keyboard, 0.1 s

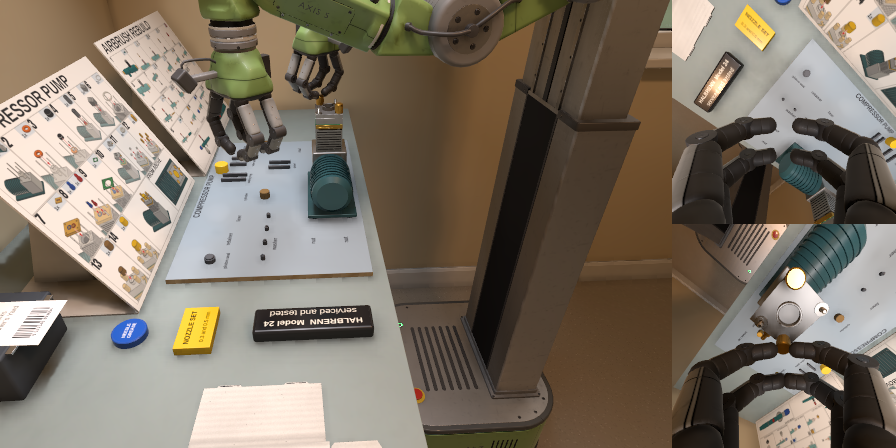R -48 282 914, -9 99 8, -67 0 -74, 10, tips 18 -13 130, 18 13 130, -18 6 129, -18 -6 129. L -131 272 602, 0 100 0, -69 0 73, 15, tips 19 15 131, 18 -16 131, -18 -15 130, -18 15 130. Base. Camera 1278, 0 55 84, 100 0 0

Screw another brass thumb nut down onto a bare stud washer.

R> d4 w2 e12 x10
